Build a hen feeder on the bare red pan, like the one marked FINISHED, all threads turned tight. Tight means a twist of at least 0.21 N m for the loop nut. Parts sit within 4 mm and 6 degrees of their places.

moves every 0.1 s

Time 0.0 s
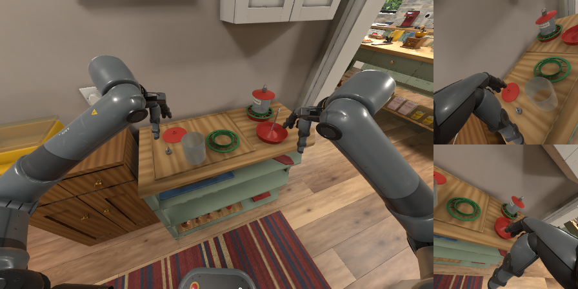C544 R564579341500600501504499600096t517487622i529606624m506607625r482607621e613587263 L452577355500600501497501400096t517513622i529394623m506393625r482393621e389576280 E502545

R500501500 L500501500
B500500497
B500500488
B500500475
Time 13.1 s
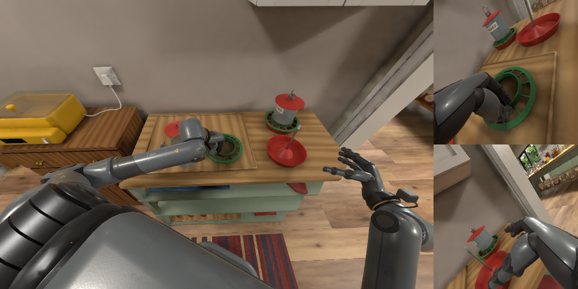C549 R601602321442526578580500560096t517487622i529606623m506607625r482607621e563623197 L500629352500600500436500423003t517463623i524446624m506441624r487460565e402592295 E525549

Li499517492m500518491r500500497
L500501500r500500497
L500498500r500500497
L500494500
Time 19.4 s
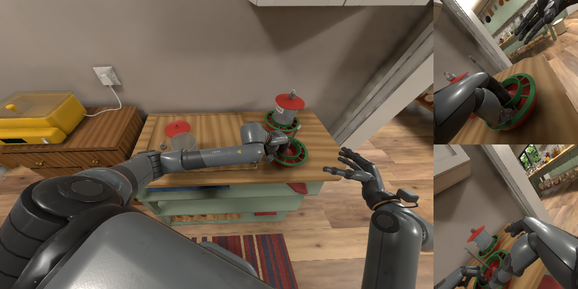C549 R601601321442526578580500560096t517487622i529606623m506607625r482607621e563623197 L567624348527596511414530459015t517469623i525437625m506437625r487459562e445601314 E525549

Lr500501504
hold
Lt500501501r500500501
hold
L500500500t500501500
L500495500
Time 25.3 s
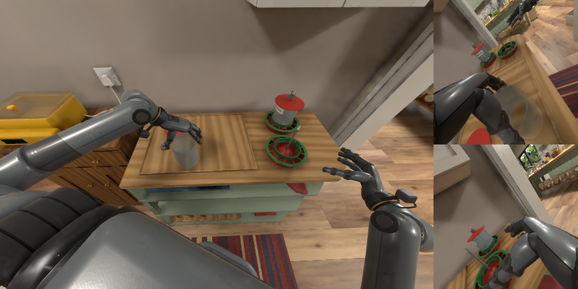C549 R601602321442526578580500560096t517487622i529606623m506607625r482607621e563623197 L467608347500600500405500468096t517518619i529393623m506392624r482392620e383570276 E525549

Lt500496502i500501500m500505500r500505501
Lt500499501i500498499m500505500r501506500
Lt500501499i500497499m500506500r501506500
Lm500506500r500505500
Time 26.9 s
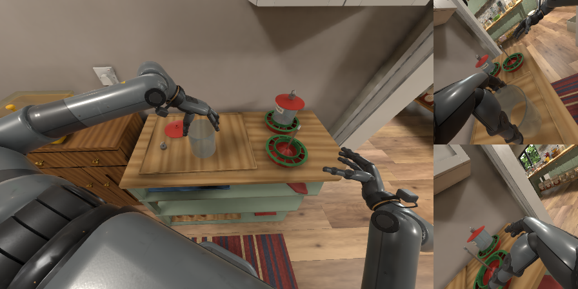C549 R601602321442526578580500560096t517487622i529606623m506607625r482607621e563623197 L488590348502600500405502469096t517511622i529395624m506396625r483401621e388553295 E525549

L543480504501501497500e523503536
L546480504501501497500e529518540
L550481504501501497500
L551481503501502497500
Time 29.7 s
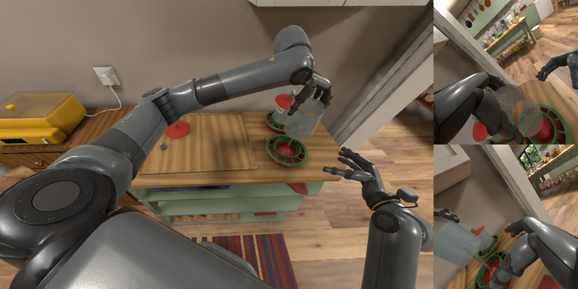C549 R601602321442526578580500560096t517487622i529606623m506607625r482607621e563623197 L576574353513599505404514477096t517511622i529396623m506396625r483401621e462561334 E525549

L500541499
L500535499501500500500
L500528499t500484503i500510503
L499523499
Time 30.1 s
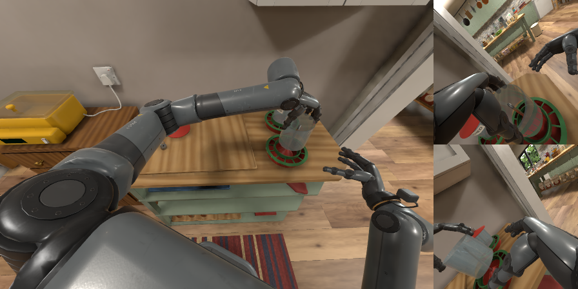C549 R601601321442526578580500560096t517487622i529606623m506607625r482607621e563623197 L577589353513599506404514477096t517511622i529396623m506396625r483401621e460568332 E525549

L499516500
L500511500
L500505500
hold
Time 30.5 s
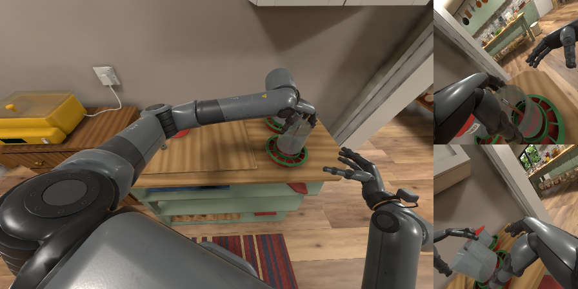C549 R601601321442526578580500560096t517487622i529606623m506607625r482607621e563623197 L577594353513599506404514477096t517512622i529396624m506396625r483401621e459571332 E525549

hold
L500501500499500500500
L500503500498500499500
L500505500
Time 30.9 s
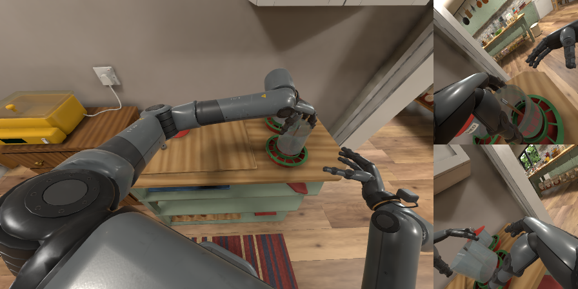C549 R601601321442526578580500560096t517487622i529606623m506607625r482607621e563623197 L577594353513599505404514477096t517512622i529396624m506396625r483401621e459571332 E525549

L499506500
L496505499
L494503498
L498503499499500503500
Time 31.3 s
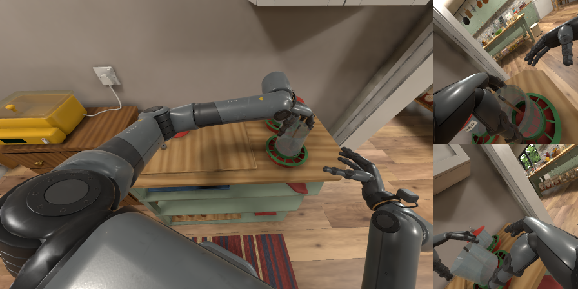C549 R601601321442526578580500560096t517487622i529606623m506607625r482607621e563623197 L575596353513599504404514477096t517512622i529396624m506396625r483401621e457572331 E525549

L505504501498500506500
L509506502498500508500
L509506502499500508500
L507503501499500506500
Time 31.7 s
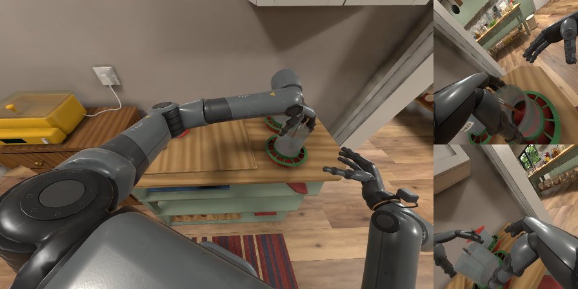C549 R601602321442526578580500560096t517487622i529606623m506607625r482607621e563623197 L578598353502600502403502476096t517512622i529396624m506396625r483401621e464569332 E525549

L505501501499500504500
Lt500485503i500511503
L501501500500500501500
hold
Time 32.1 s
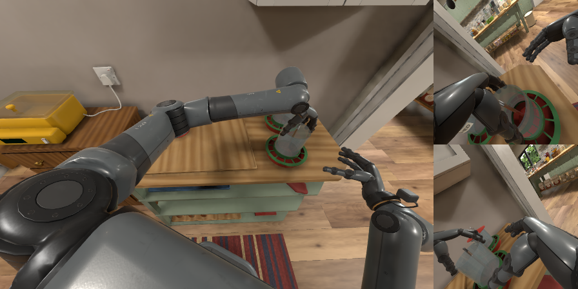C549 R601601321442526578580500560096t517487622i529606623m506607625r482607621e563623197 L579598353499600501403499476096t517512622i529396624m506396625r483401621e468567331 E525549

hold
L500503500
L500505500499500500500t500488503i500508502m500508501
L500505500t500496501i500503501m500503500
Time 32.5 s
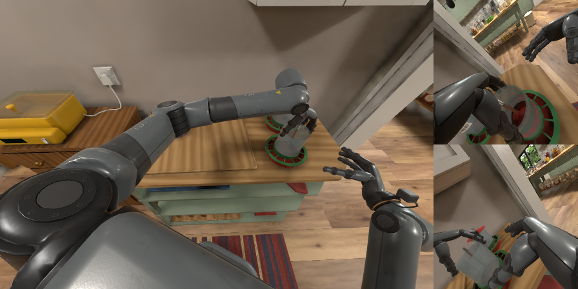C549 R601601321442526578580500560096t517487622i529606623m506607625r482607621e563623197 L579600353499600500403499476096t517513621i529396624m506397625r483401621e468568331 E525549

Lt500500501i500499500m500499500
Lt500501500i500498500m500498500r500498500
Li500499500m500498500r500497500
Lt500501500i500499500m500498500r500497500
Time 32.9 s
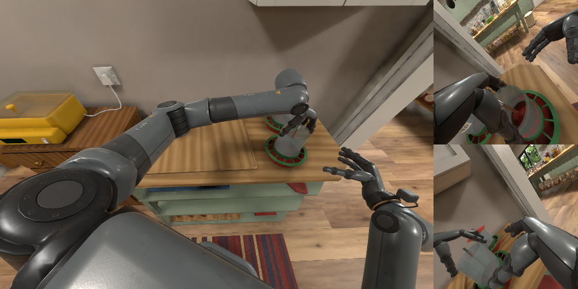C549 R601601321442526578580500560096t517487622i529606623m506607625r482607621e563623197 L579600354499600500403499476096t516516621i529393623m506394625r483399621e468568331 E525549

Lt501504499i500497499m500494498r499494500
Lt501508495i501489494m500489494r499488496
Lt500510494i501491493m500490493r499487495
Lt500505497i501493495m500495497
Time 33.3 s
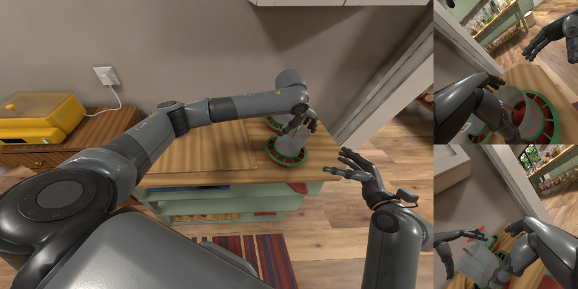C549 R601601321442526578580500560096t517487622i529606623m506607625r482607621e563623197 L579600354499600500403499476096t517524616i530386620m506385620r481388618e468568331 E525549

L500500500t500499500i500499498
L500495500t500497501r500499499
L500489500
L500482500
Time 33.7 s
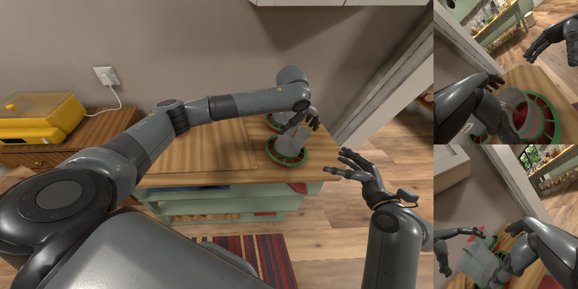C549 R601601321442526578580500560096t517487622i529606623m506607625r482607621e563623197 L579596354499600500403499476096t517522617i530384618m506383619r481384616e468567331 E525549

L500477500
L500477499
L500479500
L500484500
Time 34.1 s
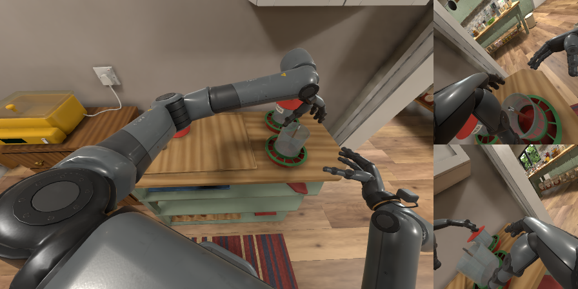C549 R601601321442526578580500560096t517487622i529606623m506607625r482607621e563623197 L579586354499600500403499476096t517522617i530385618m506383619r481384616e469563332 E525549

L500489500e502488502
L500495500
hold
hold
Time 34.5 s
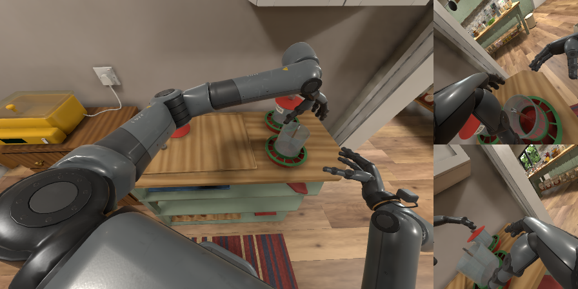C549 R601602321442526578580500560096t517487622i529606623m506607625r482607621e563623197 L579584354499600500403499476096t517522617i530385618m506383619r481384616e469560333 E525549

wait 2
Lt500499501i500502502m500507501r500502501
Lt500497502i500505503m500532500r502519503
Lt500493504i499508505m500558482r505557492
Lt500492504i499508504m500559462r506570463
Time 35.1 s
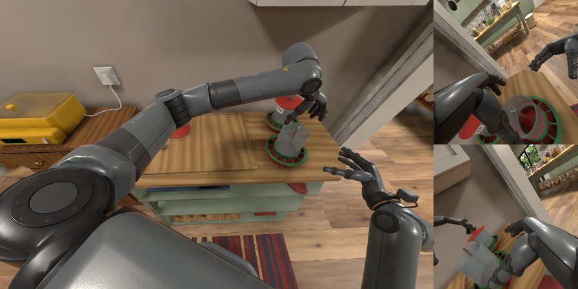C549 R601602321442526578580500560096t517487622i529606623m506607625r482607621e563623197 L579584354499600500403499476096t517519619i530389621m506420617r484411618e470560333 E525549

Lt500493504m500536462r503548453
Lt500497501m500513478r501518463
Lr500503484
Lm500501494r500501494
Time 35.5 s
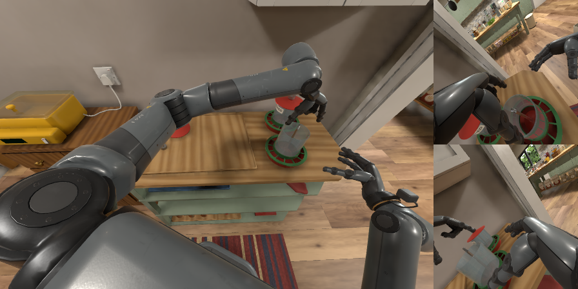C549 R601602321442526578580500560096t517487622i529606623m506607625r482607621e563623197 L579584354499600500403499476071t517513622i529394623m506456580r487460570e469560333 E525549

Lr500500497
hold
hold
hold
hold
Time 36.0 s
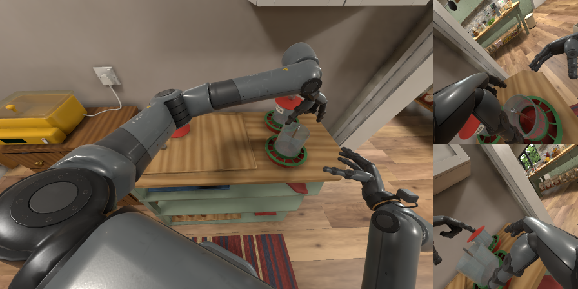C549 R601602321442526578580500560096t517487622i529606623m506607625r482607621e563623197 L579584354499600500403499476071t517513621i529394623m506456575r487460567e470560333 E525549

L493499502500499500500t500487502i499510501
L484497505500498500500t500483500i499516501
L473495508500497500500t500482494i499515497
L464494511500496500500t500485488i499513490
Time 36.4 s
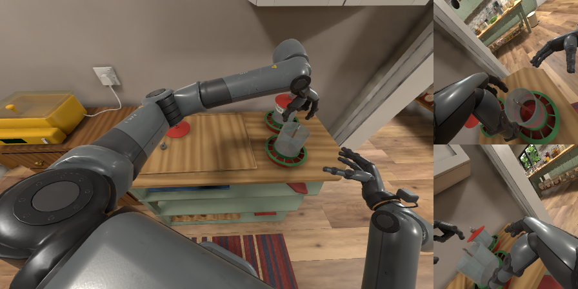C549 R601602321442526578580500560096t517487622i529606623m506607625r482607621e563623197 L571582356499600500404499473043t517494619i527412622m506456575r487460567e464561334 E525549

L456496514500494500500t500487486i499513485
L450498515500493500500t500489491i499511489
L448500516500492500500t500497499i500501499
L448502516500491501500t500496499i500503498m500500499r500500499
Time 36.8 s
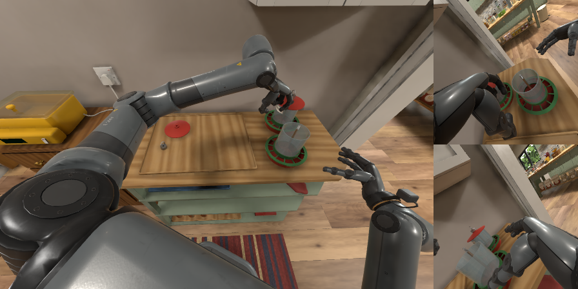C549 R601602321442526577580500560096t517487622i529606623m506607625r482607621e563623197 L552581362500600501407500464026t517482609i527423611m506456575r487460567e445562333 E525549

L447505516499490501500t500498499i500500498m500501500r500499500
L448506516499489500500t500497499i500502498r500500501e456495489
L448508517500489500500t500500499i500501500r500500501
L448509516500489501500t500497499i499506499m500500499r500500499
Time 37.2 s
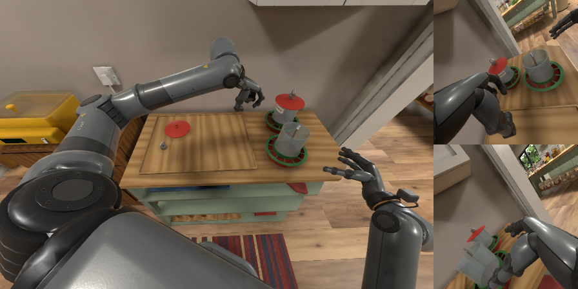C549 R601601321442526577580500560096t517487622i529606623m506607625r482607621e564623197 L527584370500600500415500448022t517480608i527425609m506457575r487460567e426562328 E525549

L448510516500489501500t499500500i500502500m500499500r500500499
L449511516500488500500t500498500i500503499
L449512516500488500500t500501500i500500501r500500501
L449513516500488500500
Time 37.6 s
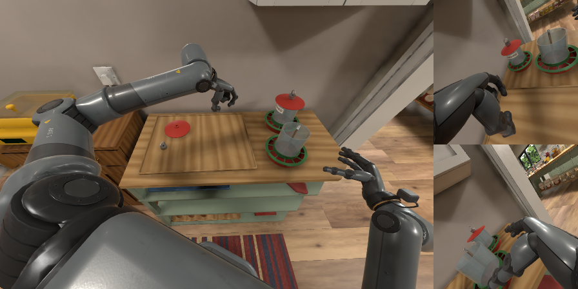C549 R601601321442526577580500560096t517487622i529606623m506607625r482607621e564623197 L504588377500600500425500434020t517479607i526428609m506456575r487460567e409559319 E525549

L449515516500488500500t500501500i500499500
L450516516500489501500
L450516516500489501500e478480478
L450517516500489500500
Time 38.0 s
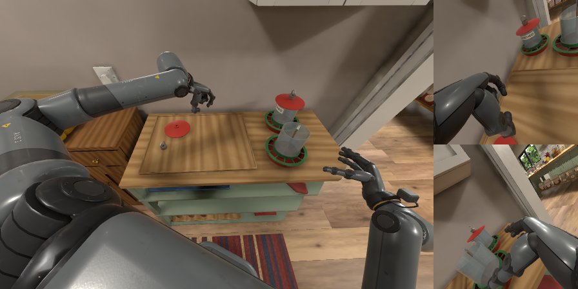C549 R601601321442526577580500560096t517487622i529606623m506607625r482607621e564623197 L483595385500600500438500422021t517480607i526428609m506456575r487460567e398553309 E525549

L450518515500489500500
L451520515500490500500
L452521515500491500500
L454522515500492500500
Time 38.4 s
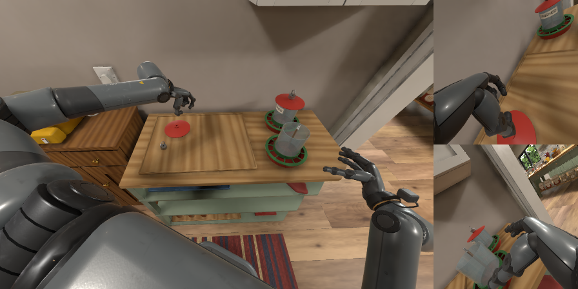C549 R601601321442526578580500560096t517487622i529606623m506607625r482607621e564623197 L464602390500600500448500414021t517480607i526428609m506456575r487460567e392545301 E525549

L459523513500493501500
L465523511500495501500
L475522508500496500500
L483520505501497500500
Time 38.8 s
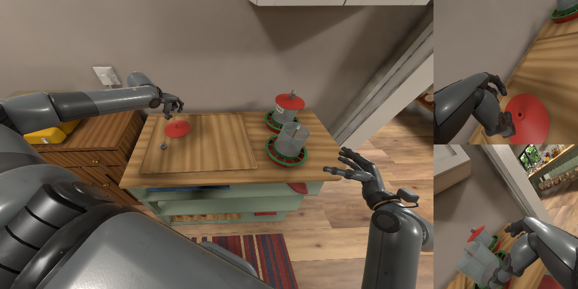C549 R601601321442526578580500560096t517487622i529606623m506607625r482607621e564623197 L448612396500600500456500410021t517480607i526428609m506456575r487460567e391545299 E525549

L491516502
L497511501500499500500
L500506500
hold
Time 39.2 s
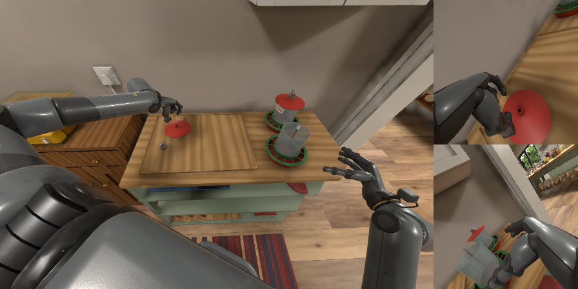C549 R601601321442526578580500560096t517487622i529606623m506607625r482607621e563623197 L446616396500600500457500410021t517480607i526428609m506456575r487460567e391547299 E525549

hold
hold
L500507500
L501514499
L501522499
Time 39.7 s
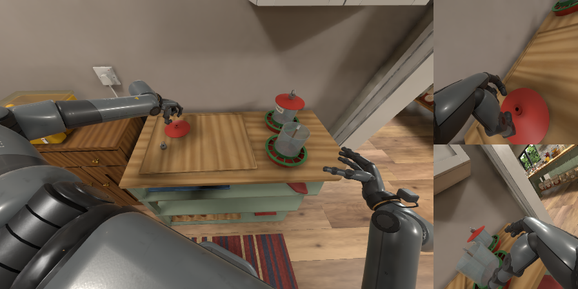C549 R601601321442526578580500560096t517487622i529606623m506607625r482607621e563623197 L447620396500600500457500410021t517480607i526428609m506456575r487460567e391549299 E525549

L500525499
L500525499
L500521500t500497500i500502500
L500516500t500495500i499505500
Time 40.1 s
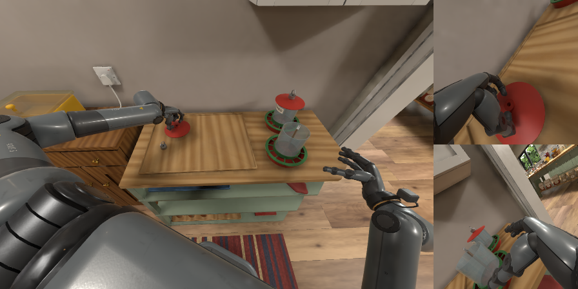C549 R601601321442526578580500560096t517487622i529606623m506607625r482607621e564623197 L447628396500600500457500410020t517479607i526428609m506456575r487460567e391555300 E525549

L500511499
L499506500i499505500
Li499505500
Lt500498500
Lt500497501i499504501
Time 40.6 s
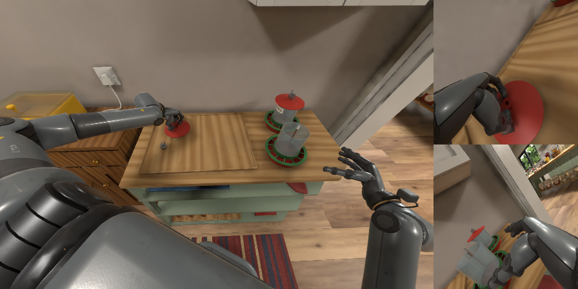C549 R601601321442526578580500560096t517487622i529606623m506607625r482607621e563623197 L447630396500600500457501410013t517475607i526435608m506456575r487460567e391557300 E525549

L500505499t500496501i499504501
Li500499500
Lt501499499i500502499
Lt501495498i499506497m500500498r500500498
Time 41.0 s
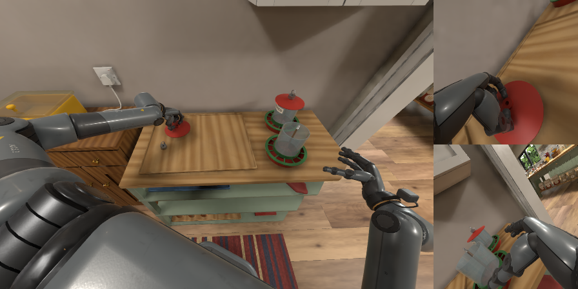C549 R601601321442525578580500560096t517487622i529606623m506607625r482607621e563623197 L447630396501600500457501410011t517473607i526435609m506456575r487460567e391557300 E525549

L499505500t501491497i499511495m500500497r500500497
L499501499t501490497i499511495m500500497r500500497
L500496499t501490497m500500497r500500497
L502490499i499511495m500500497r500500497
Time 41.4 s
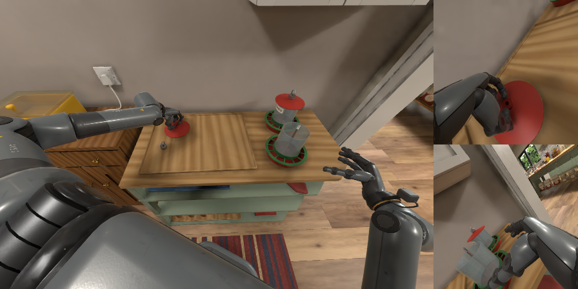C549 R601601321442526578580500560096t517487622i529606623m506607625r482607621e563623197 L447630395500600500457500410010t516473607i525437608m506456571r487460563e391556300 E525549

L505484499500501500500t502489496m500500497r500500497
L515479496500502500500
L525477493500503500500t503489495m500500497r500500497
L535476490500504501500
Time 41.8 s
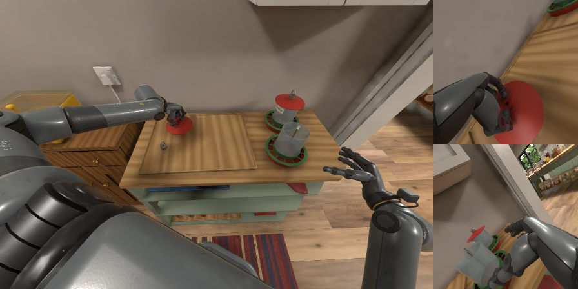C549 R601601321442526578580500560096t517487622i529606623m506607625r482607621e564623197 L453621394500600500455500411009t516472608i525437609m506456568r487460560e391552300 E525549

L542475488500505500500i499511495m500500497r500499497e504494507
L545476486500506500500
L545478486500507500500m500500497
L546479486500507500500m500499498r500499499
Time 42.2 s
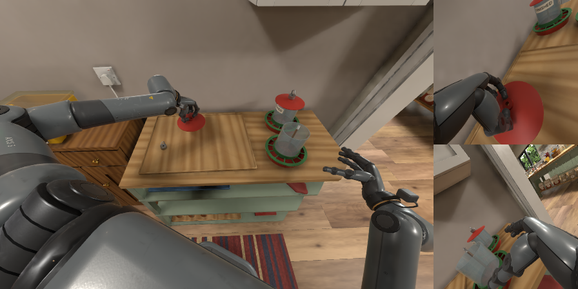C549 R601601321442526578580500560096t517487622i529606623m506607625r482607621e563623197 L471611388500600500447500415009t516472608i525437609m506456565r487459557e394553304 E525549

L546479487500507500500
L546480486499508499500
L547481486499508499500
L547482486500508500500
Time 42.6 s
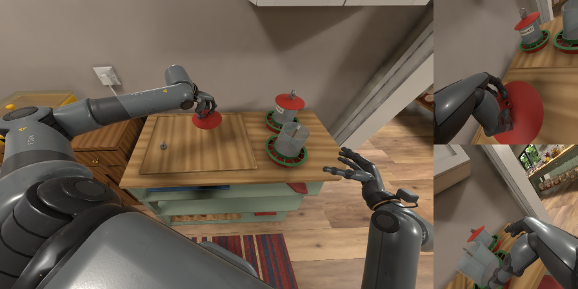C549 R601601321442526578580500560096t517487622i529606623m506607625r482607621e563623197 L491601382500600500438500421010t516472608i525437609m506455563r486458557e401559312 E525549

L547482486500508500500
L548483486500509500500
L548483486500509499500
L548484486500508499500
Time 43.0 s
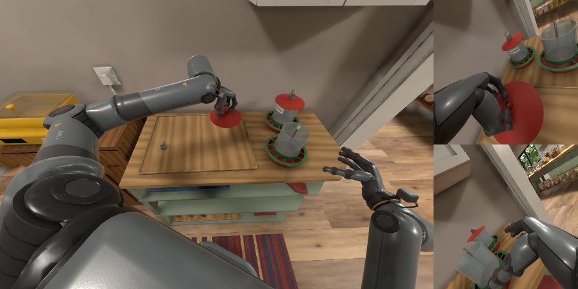C549 R601601321442526578580500560096t517487622i529606623m506607625r482607621e563623197 L512593376500600500428500430010t516472608i525437609m506455563r486458557e413564321 E525549

L547485486500508500500
L548485486500509500500e536497519
L548486486500508499500
L549486485500508499500
